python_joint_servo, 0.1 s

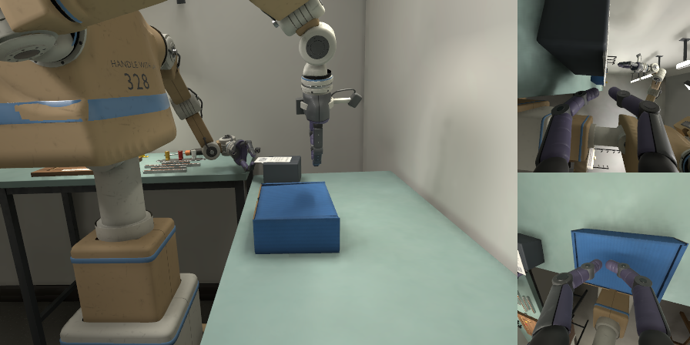R joints 110 -3 -119 71 -48 30 -96, 444 6 158, 0 29 -96, 2 -96 -29, 4, tips 0 -10 146, 0 11 147. L joints -4 62 -58 55 73 79 -78, 269 406 75, 47 -88 -5, 10 0 99, 13, tips 0 15 145, 0 -15 146. Torso joints 556. Base. Camera 382 -760 320, -8 97 -24, 100 7 -5
right.servo_j([1.914, -0.054, -2.085, 1.248, -0.830, 0.532, -1.681])
right.gripper.move(0.004)
right.move_thumb(0.000, -0.010, 0.146)
right.move_index(0.000, 0.011, 0.147)
left.servo_j([-0.065, 1.083, -1.014, 0.953, 1.268, 1.387, -1.363])
left.gripper.move(0.013)
left.move_thumb(0.000, 0.015, 0.145)
left.move_index(0.000, -0.015, 0.146)
torso.move(0.556)
base.move(0.000, 0.000, 0.000)

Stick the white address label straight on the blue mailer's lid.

right.move_thumb(0.000, -0.011, 0.146)
right.move_index(0.000, 0.010, 0.146)
left.servo_j([0.023, 1.115, -1.153, 0.988, 1.248, 1.307, -1.405])
left.gripper.move(0.007)
left.move_thumb(0.000, 0.012, 0.146)
left.move_index(0.000, -0.011, 0.147)
